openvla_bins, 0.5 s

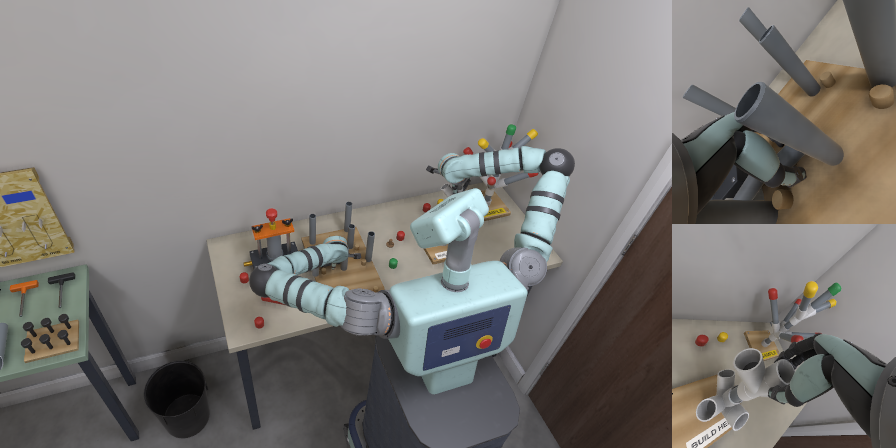R 414 -111 1703, 1 67 74, 69 -55 48, 22, tips 9 23 104, 22 58 105, 5 56 105. L -17 133 1802, -3 69 72, 23 71 -67, 40, tips 13 -13 104, 20 -65 106, 6 -66 105. Base. Camera 1417, 3 -69 -72

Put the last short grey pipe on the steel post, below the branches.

128 128 128 128 128 128 23 128 128 128 128 128 128 128 128 128 128 128 128 128 128 128 77 128 122 128 128 137 128 128 135 128 128 128 128
